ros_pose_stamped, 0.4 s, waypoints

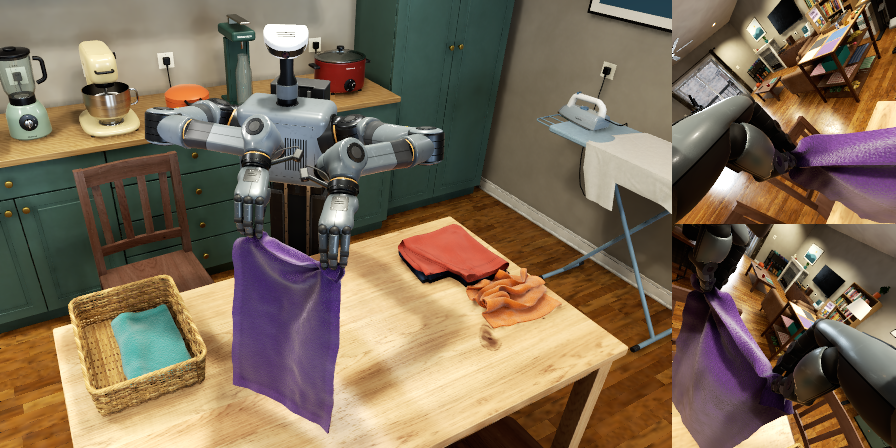R 656 104 1258, 24 3 -97, 96 10 24, 0, tips 17 36 124, 24 54 125, 6 51 125, -13 48 121. L 728 280 1257, 25 3 -97, -96 -9 -25, 0, tips 16 -36 124, 24 -52 125, 6 -53 125, -13 -48 121. Base. Camera 1629 461 1915, -84 -16 -53, -20 98 3
right_pose: {position: {x: 0.6559, y: 0.1039, z: 1.2580}, orientation: {x: 0.664, y: 0.738, z: 0.091, w: 0.082}}
right_gripper: {position: 0.0004}
right_thumb: {thumb_x: 0.0169, thumb_y: 0.0356, thumb_z: 0.1237}
right_index: {index_x: 0.0241, index_y: 0.0536, index_z: 0.1252}
right_middle: {middle_x: 0.0056, middle_y: 0.0514, middle_z: 0.1254}
right_ring: {ring_x: -0.0126, ring_y: 0.0479, ring_z: 0.1214}
left_pose: {position: {x: 0.7275, y: 0.2802, z: 1.2571}, orientation: {x: -0.735, y: 0.666, z: -0.082, w: 0.096}}
left_gripper: {position: 0.0003}
left_thumb: {thumb_x: 0.0165, thumb_y: -0.0359, thumb_z: 0.1236}
left_index: {index_x: 0.0239, index_y: -0.0522, index_z: 0.1255}
left_middle: {middle_x: 0.0056, middle_y: -0.0530, middle_z: 0.1250}
left_ring: {ring_x: -0.0127, ring_y: -0.0481, ring_z: 0.1211}
base: {forward: 0.0000, left: 0.0000, turn_left: 0.000}

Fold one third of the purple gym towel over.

right_pose: {position: {x: 0.6617, y: 0.0549, z: 1.2579}, orientation: {x: 0.690, y: 0.713, z: 0.090, w: 0.085}}
right_gripper: {position: 0.0000}
right_thumb: {thumb_x: 0.0214, thumb_y: 0.0698, thumb_z: 0.1069}
right_index: {index_x: 0.0220, index_y: 0.0324, index_z: 0.1151}
right_middle: {middle_x: 0.0056, middle_y: 0.0388, middle_z: 0.1184}
right_ring: {ring_x: -0.0122, ring_y: 0.0479, ring_z: 0.1214}
left_pose: {position: {x: 0.7459, y: 0.2251, z: 1.2574}, orientation: {x: -0.708, y: 0.695, z: -0.086, w: 0.095}}
left_gripper: {position: 0.0000}
left_thumb: {thumb_x: 0.0211, thumb_y: -0.0693, thumb_z: 0.1066}
left_index: {index_x: 0.0218, index_y: -0.0297, index_z: 0.1150}
left_middle: {middle_x: 0.0056, middle_y: -0.0424, middle_z: 0.1190}
left_ring: {ring_x: -0.0123, ring_y: -0.0484, ring_z: 0.1207}
base: {forward: 0.0000, left: 0.0000, turn_left: 0.073}
